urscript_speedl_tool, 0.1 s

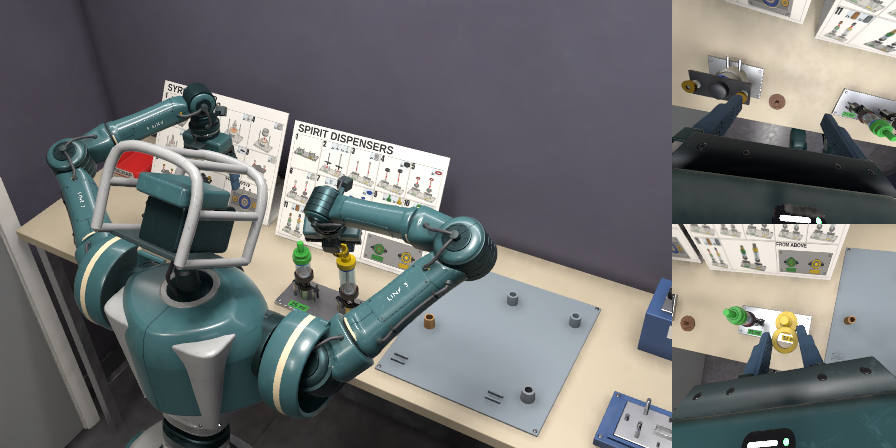R -68 1057 1255, 9 87 49, 98 0 -18, 35. L -361 1054 1522, 0 100 0, 85 0 -53, 110. Base. Camera 2175, -5 62 78, 100 7 0

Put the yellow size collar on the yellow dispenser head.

speedl(in_tool([0.062, 0.007, 0.040, -0.05, -0.02, -0.03]), a=5) # right
rq_move(183) # right
speedl(in_tool([0.000, 0.000, 0.000, 0.00, 0.00, 0.00]), a=5) # left
rq_move(0) # left
set_base([0.000, 0.000, 0.00])
